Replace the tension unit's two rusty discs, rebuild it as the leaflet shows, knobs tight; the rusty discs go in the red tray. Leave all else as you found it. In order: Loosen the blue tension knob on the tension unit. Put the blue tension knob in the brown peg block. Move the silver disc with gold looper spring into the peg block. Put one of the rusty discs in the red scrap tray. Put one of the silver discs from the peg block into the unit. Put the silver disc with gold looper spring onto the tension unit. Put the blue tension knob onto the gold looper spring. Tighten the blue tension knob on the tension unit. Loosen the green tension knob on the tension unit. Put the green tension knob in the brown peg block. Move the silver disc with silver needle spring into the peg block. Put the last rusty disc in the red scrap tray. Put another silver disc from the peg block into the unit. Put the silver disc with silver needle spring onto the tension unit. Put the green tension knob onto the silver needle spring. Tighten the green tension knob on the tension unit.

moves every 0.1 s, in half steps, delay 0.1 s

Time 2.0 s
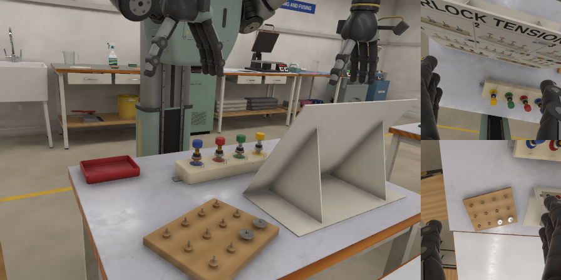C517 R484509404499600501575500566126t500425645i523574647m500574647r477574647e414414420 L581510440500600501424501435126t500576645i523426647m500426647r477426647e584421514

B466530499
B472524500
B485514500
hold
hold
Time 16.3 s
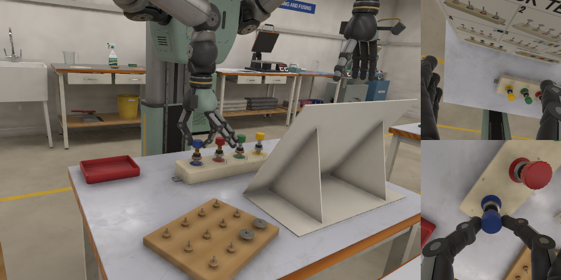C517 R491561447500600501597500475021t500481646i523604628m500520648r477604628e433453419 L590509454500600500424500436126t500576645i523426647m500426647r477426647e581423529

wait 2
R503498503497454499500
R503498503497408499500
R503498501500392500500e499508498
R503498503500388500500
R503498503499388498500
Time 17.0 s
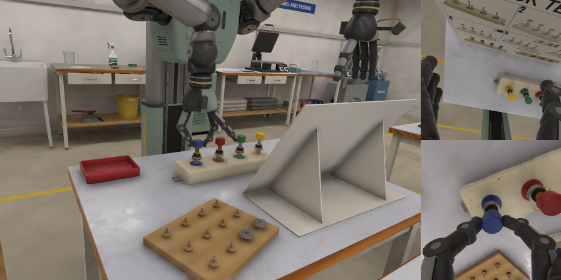C517 R491561446500600500596500528021t500481646i523604628m500520648r477604628e433454419 L590509454500600500424500436126t500576645i523426647m500426647r477426647e581423529

R502498506499388498500e507492502
R502498506500390500500
R502498506498388501500
R502498506498388501500e499512496
R500498506500390500500
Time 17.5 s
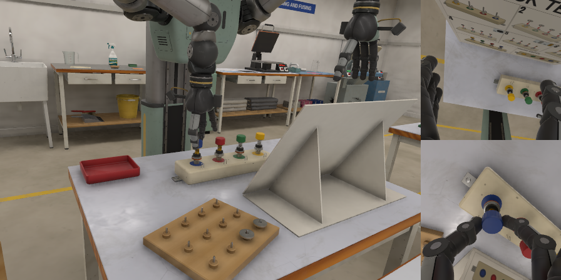C517 R491561446500600500514500599021t500482646i523604628m500520648r477604628e433453419 L590509454500600501424500436126t500576645i523426647m500426647r477426647e581423529

R500498504500388500500
R500498504500388500500e509488501
R500498506500390500500
R498498505499388498500
R498498505499388498500
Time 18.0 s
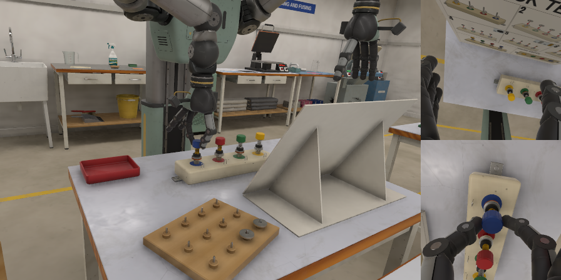C517 R491561446500600500421499562021t500482646i523604628m500521648r477604628e434453419 L590509454500600500424500436126t500576645i523426647m500426647r477426647e581423529

R497498503497388499500e497512499
R497498503498390501500
R497498503498392501500
R496498501500390500500
R496498501499390498500e501490502
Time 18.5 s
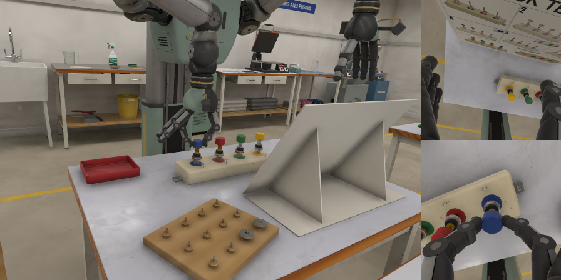C517 R491560447500600500407500463021t500482646i523604628m500520648r477604628e433454419 L590509454500600500424500436126t500576645i523426647m500426647r477426647e581423529

R498498501499390498500
R498498501500392500500e499508498
R498498501500390500500
R499498498499398498500
R500498500497428499500
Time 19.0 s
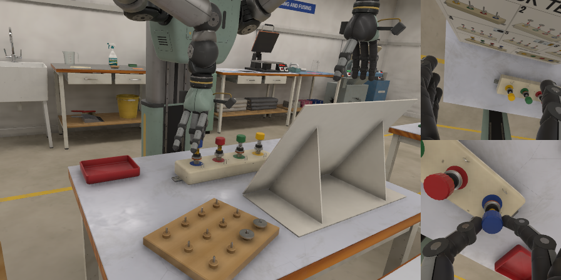C517 R491560447500600501475501403021t500481646i523604628m500520648r477604628e433453419 L590509454500600500424500436126t500576645i523426647m500426647r477426647e581423529

R500496500497462499500
R500498500500478500500
R500498500500482500500
R500496500500484500500
R502498499500484500500
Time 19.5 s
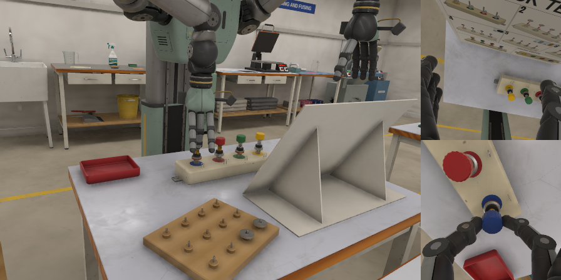C517 R491560447500600500518500402021t500481646i523604628m500520648r477604628e433453419 L590509454500600500424500436126t500576645i523426647m500426647r477426647e581423529

R502498499500482500500
R502496499500482500500
R502498499499482498500e505490502
R506498504499482498500e519468505
R509500512500482500500e562414521
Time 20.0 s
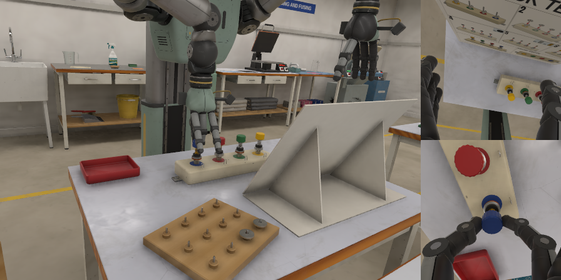C517 R491561447500600500535500406021t500481646i523604628m500520648r477604628e434452419 L590509454500600500424500436126t500576645i523426647m500426647r477426647e581423529

R504498505500486500500e579382538
R502494499t500499500m500493499e551420532
Rm500488497
R503496501500500500500m500484496
Rt500503498m500483494
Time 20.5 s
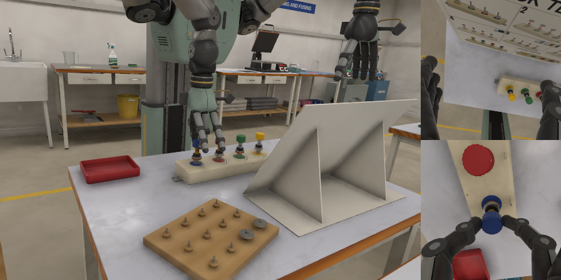C517 R491560447499600500543500410023t500479646i523604628m500520648r477604628e445434425 L590509454500600500424500435126t500576645i523426647m500426647r477426647e581423529

Rt500506497m500482493
Rt500488499m500500498
Rt500482498m500508499
Rt500481498m500510499
R500498504t500490500m500512500
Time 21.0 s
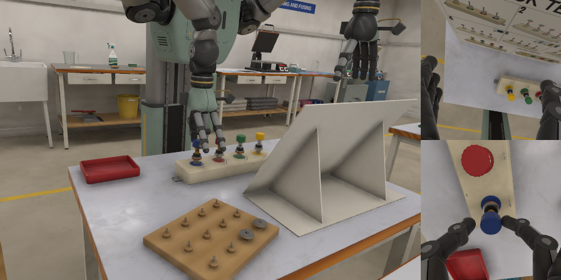C517 R491560447499600500543500410038t500467645i523604628m500522646r477604628e445434425 L590509454500600500424500436126t500576645i523426647m500426647r477426647e581423529

Rt500501501m500508501
Rt500506501m500503501
Rt500507501m500499500
Rt500505500
hold
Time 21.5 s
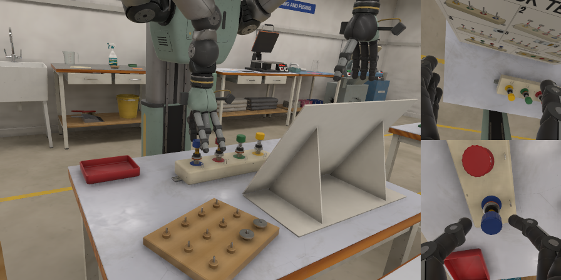C517 R491560447499600500543500410046t500467645i523604628m500530647r477604628e445434425 L590509454500600500424500436126t500576645i523426647m500426647r477426647e581423529

hold
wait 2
R500500500499544498500e467544481
R497500499500590500500e442586467
R495498498502608499500e437598471
R495498498500608500500e459572484
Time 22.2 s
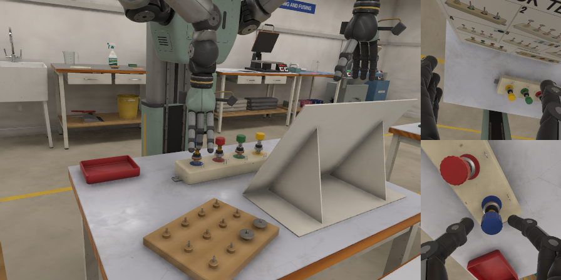C517 R491560447500600500512500401044t500468645i523604628m500530647r477604628e439443421 L590509454500600500424500435126t500576645i523426647m500426647r477426647e581423529

R496500500501608502500
R499498503501608502500
R501496504498606501500
R500498504498606501500e504506499
R497500503500608500500
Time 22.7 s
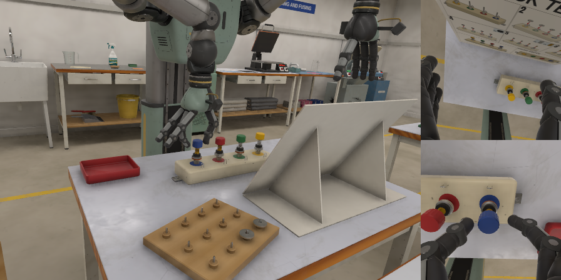C517 R491560446500600500416500446044t500468645i523604628m500530647r477604628e432454419 L590509454500600500424500436126t500576645i523426647m500426647r477426647e581423529

R497498503500608500500
R498498505500608500500e502506499
R500498504500608500500
R501498504500606500500
R500498504500606500500e502506499
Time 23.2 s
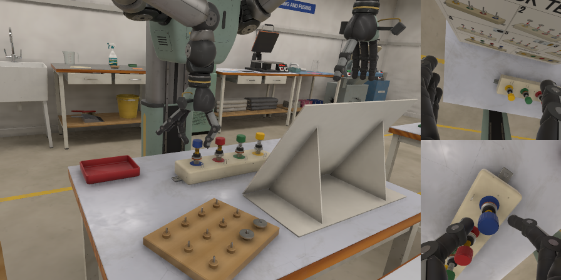C517 R490560446500600500410500544044t500468645i523604628m500530647r477604628e431455419 L590509454500600500424500436126t500576645i523426647m500426647r477426647e581423529

R500500504502606499500
R502498506502608499500
R501498504501606502500e508504499
R501498504501604502500e511494500
R501498504500608500500
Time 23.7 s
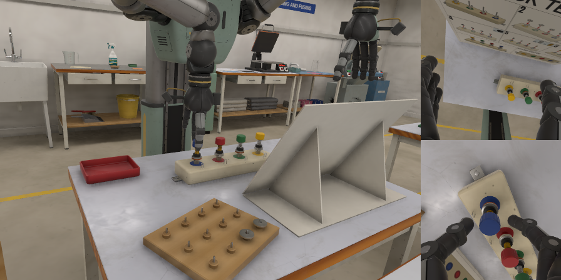C517 R490560447500600500480500598044t500468645i523604628m500530647r477604628e431457419 L590509454500600500424500436126t500576645i523426647m500426647r477426647e581423529

R501498504500608500500e502502499
R501498502500606500500
R503498501501608502500
R501498502501606502500e501506497
R501498502500606500500
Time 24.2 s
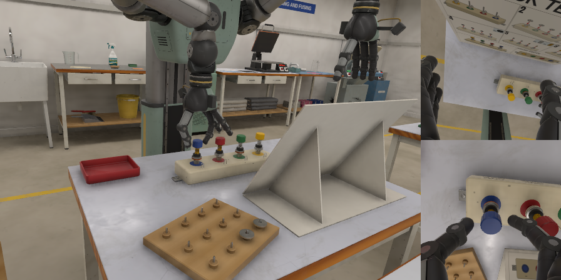C517 R491560447500600500573500568044t500468645i523604628m500530647r477604628e431458419 L590509454500600500424500436126t500576645i523426647m500426647r477426647e581423529

R501498502500608500500e497504499
R501500502500608500500
R500498500500606500500
R500498500500606500500e497504499
R501498502500606500500
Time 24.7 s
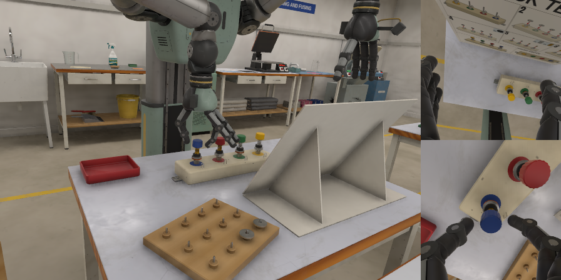C517 R491560446500600500593500464044t500468645i523604628m500530647r477604628e430460418 L590509454500600500424500436126t500576645i523426647m500426647r477426647e581423529

R501498502500600500500
R499500503500562500500
R499498503500520500500
R499498503
R501498502500500500500
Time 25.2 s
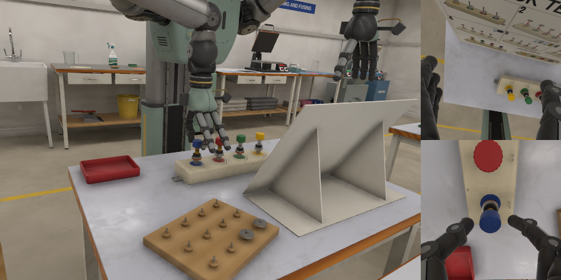C517 R491560446500600500558500419044t500468645i523604628m500530647r477604628e430461418 L590509454500600500424500436126t500576645i523426647m500426647r477426647e581423529

Rt500510500m500491500
Rt500514500m500488500
Rm500488500
hold
Rt500510499m500495500
Rt500513498m500492499
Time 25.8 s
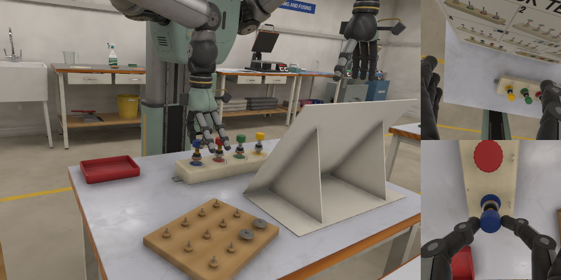C517 R491560446500600500558500419024t500478646i523604628m500520648r477604628e430461418 L590509454500600500424500436126t500576645i523426647m500426647r477426647e581423529

Rt500516496m500489497
Rt500518494m500486495
Rt500519492m500485494
Rt500519490m500483494
Rt500520489m500482494
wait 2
R504498499499454498500e507488502
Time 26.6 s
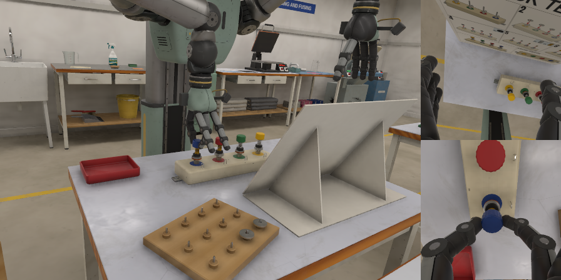C517 R491560447500600500558500419022t500481645i523604628m500520648r477604628e430462418 L590509454500600500424500436126t500576645i523426647m500426647r477426647e581423529

R504498500499410498500
R504496500498394501500
R503496503498392501500
R503498503500390500500e506492500
R504498505500392500500
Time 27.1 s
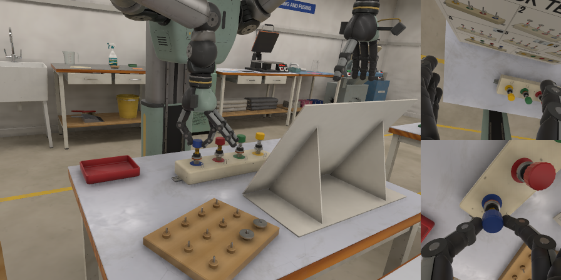C517 R491560446500600500598500479022t500482644i523604628m500521648r477604628e430460418 L590509454500600501424501436126t500576645i523426647m500426647r477426647e581423529

R502496506500392500500
R502496506500390500500e504492500
R502498506500390500500
R501498508500390500500
R499498509500392500500e506490500
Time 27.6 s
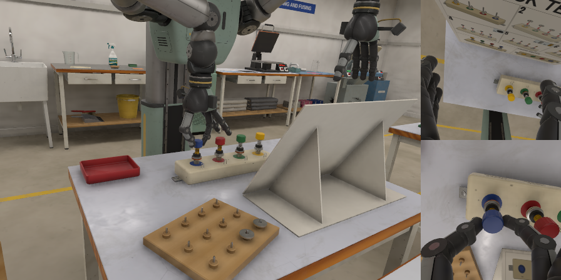C517 R491560446500600500569500572022t500482644i523604628m500521648r477604628e430458419 L590509454500600501424500436126t500576645i523426647m500426647r477426647e581423529

R498498507498390501500e508486499
R497498508498390501500
R497498508498390501500
R494498507498390501500e511490502
R494498507498390501500e509486501
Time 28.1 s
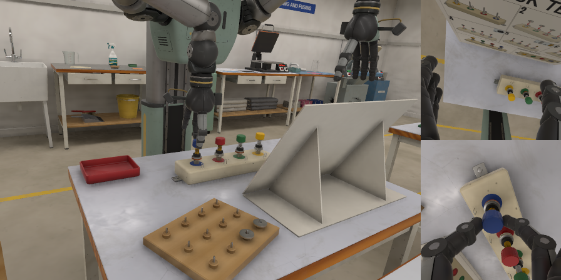C517 R491560446501600500465500594022t500482644i523604628m500521648r477604628e431456419 L590509454500600501424500435126t500576645i523426647m500426647r477426647e581423529

R493498505498392501500e504492500
R493498503498392501500e507494502
R493498503498392501500e504492500
R492498501498390501500e507492502
R494498500498390501500e504492500
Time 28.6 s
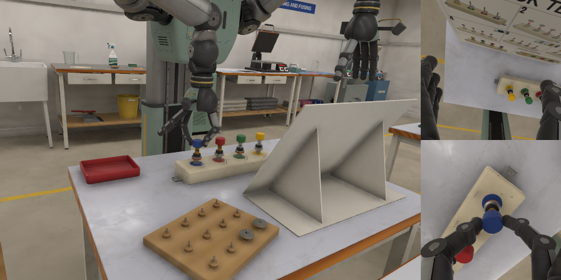C517 R492560447500600500405500530022t500482644i523604628m500521648r477604628e433453419 L590509454500600500424500436126t500576645i523426647m500426647r477426647e581423529

R493498498500390500500
R495498498499390498500e491510499
R495498498499392498500
R497498497497392499500
R499498496497390499500
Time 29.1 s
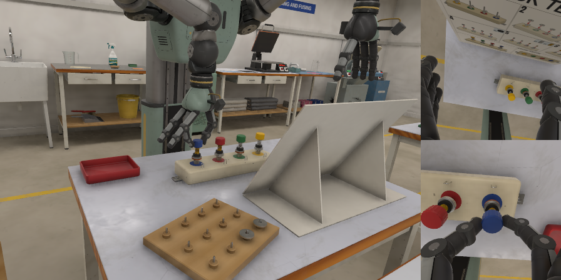C517 R491560447500600501433500426022t500481644i523604628m500521648r477604628e433453419 L590509454500600500424500436126t500576645i523426647m500426647r477426647e581423529

R499498496499392498500
R499498496500398500500
R500498496500428500500
R500498496499456498500
R501498497499472498500e501492502
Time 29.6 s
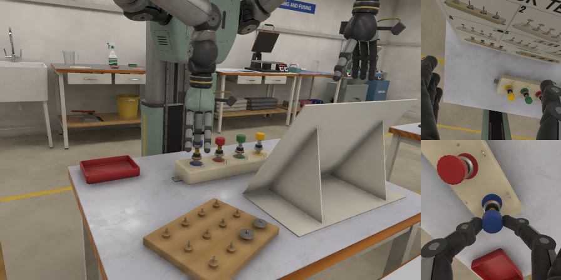C517 R491560447499600500510500400022t500481644i523604628m500521648r477604628e434453419 L590509454500600500424500436126t500576645i523426647m500426647r477426647e581423529

R503498497500476500500
R503498497500476500500
R503498497499474498500e508482503
R504498500499474498500e520462507
R509500507500474500500e563416523
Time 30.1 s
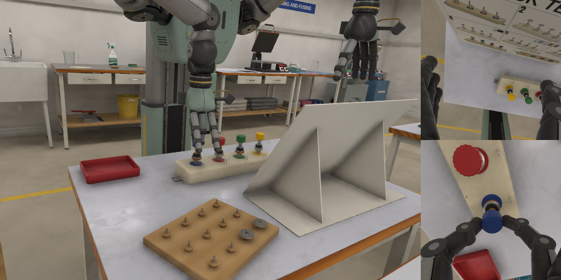C517 R491560447500600500531500405022t500481644i523604628m500521648r477604628e434450420 L590509454500600500424500436126t500576645i523426647m500426647r477426647e581423529

R508498503498480501500e578396536
Rt500500502m500493498e549436526
R505496502500498500500m500489497
Rt500501503m500485495
Rt500504502m500482494
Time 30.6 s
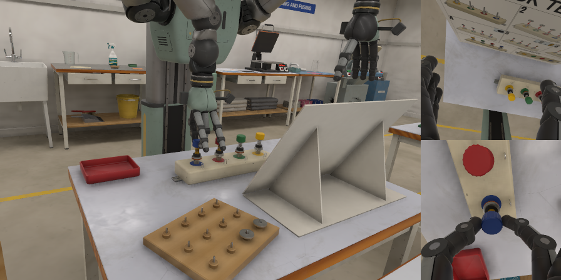C517 R491560447499600499544499410023t500479646i523604628m500520648r477604628e446433425 L590509454500600500424500435126t500576645i523426647m500426647r477426647e581423529

R501498504t500483500m500500498
Rt500486497m500508499
Rt500490495m500510499
Rt500492497m500513500
Rt500499500m500507501
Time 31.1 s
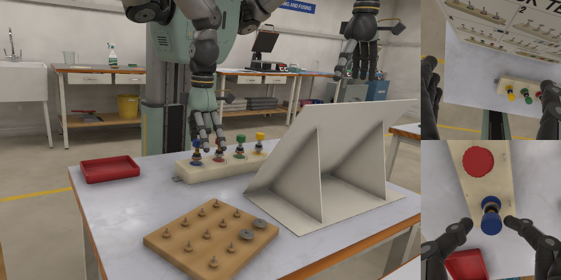C517 R491560447499600499544500410042t500467645i523604628m500526646r477604628e446433425 L590509454500600500424500436126t500576645i523426647m500426647r477426647e581423529

Rt500502501m500502501
hold
Rt500503500m500498500
hold
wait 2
R497500499502544499500t500501500e464544480
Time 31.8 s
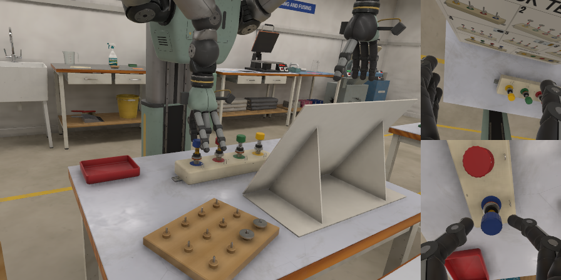C517 R491560447499600499544500410044t500468645i523604628m500530647r477604628e446433425 L590509454500600500424500436126t500576645i523426647m500426647r477426647e581423529

R497500497502590499500e436586467
R494500496500606500500e442596471
R495498498500606500500
R496498501500606500500
R500498504500606500500
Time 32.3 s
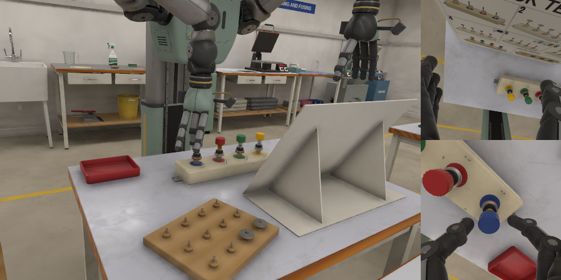C517 R491560446500600500482500402043t500469645i523604628m500530647r477604628e434450420 L590509454500600501424501436126t500576645i523426647m500426647r477426647e581423529

R500498506501606502500
R499498503501606502500e502506499
R499500503500608500500
R498498505500606500500
R498498505500608500500e502506499
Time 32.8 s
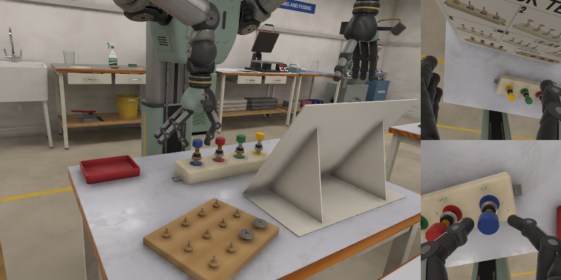C517 R490560446500600500404500473043t500469645i523604628m500530647r477604628e432453419 L590509454500600500424500436126t500576645i523426647m500426647r477426647e581423529

R500498504501608502500
R501498504501606502500
R500498504500608500500
R500498504500606500500e504506500
R500498504501606502500
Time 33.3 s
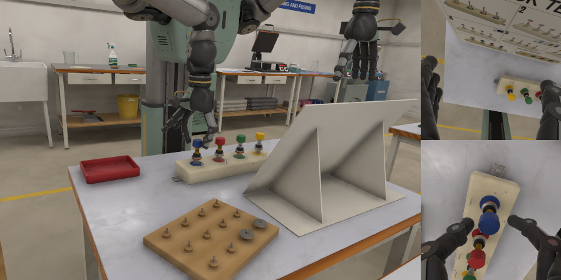C517 R490560447500600500427500568043t500469645i523604628m500530647r477604628e431455419 L590509454500600500424500436126t500576645i523426647m500426647r477426647e581423529

R501498504501608502500
R501500504500608500500e504506500
R501500504500606500500
R503498503500606500500
R501498502500606500500
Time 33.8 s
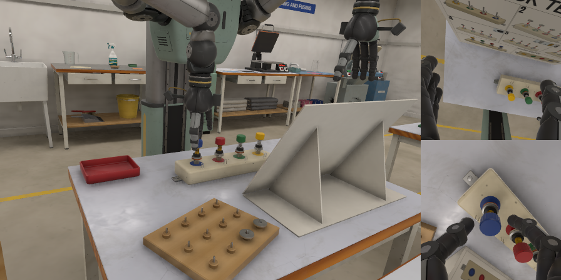C517 R491560447500600500520500598043t500469645i523604628m500530647r477604628e431457419 L590509454500600500424500436126t500576645i523426647m500426647r477426647e581423529

R501498502500606500500e502504499
R501498504500608500500
R503498501500608500500
R503498501503608501500e502506499
R500498500501608502500
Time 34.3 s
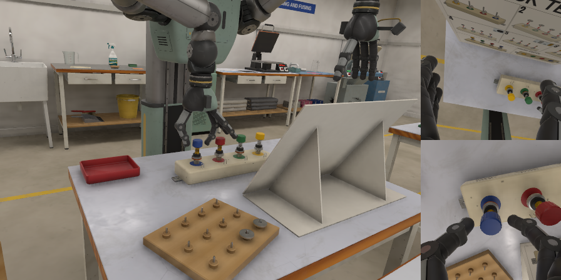C517 R491560447500600500594500535043t500469645i523604628m500530647r477604628e431459418 L590509454500600500424500436126t500576645i523426647m500426647r477426647e581423529

R500498500500606500500
R501498502500606500500e500506500
R498498501500608500500
R498498501500600500500
R499498503500562500500
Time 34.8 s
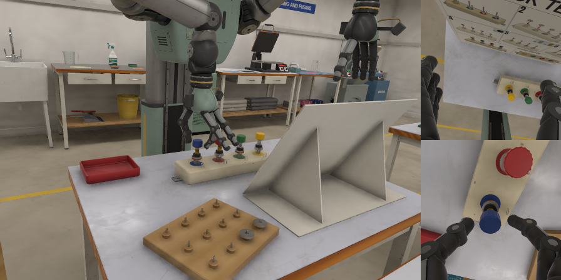C517 R491560446500600500579500439043t500469645i523604628m500530647r477604628e430460418 L590509454500600500424500436126t500576645i523426647m500426647r477426647e581423529

R501498502500522500500
hold
hold
Rt500510500m500492500
Rt500513500m500488500
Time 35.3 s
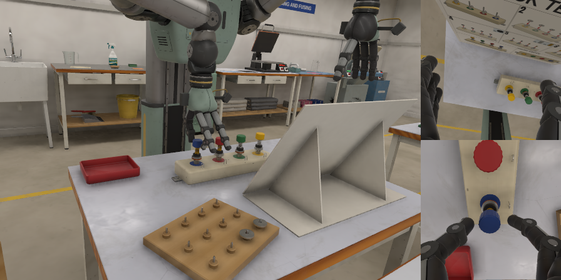C517 R491560446500600500559500419043t500469645i523604628m500529647r477604628e430461418 L590509454500600500424500436126t500576645i523426647m500426647r477426647e581423529

Rm500488500
hold
Rt500510499m500495499
Rt500513498m500492498
Rt500516496m500489496
Rt500518495m500486495
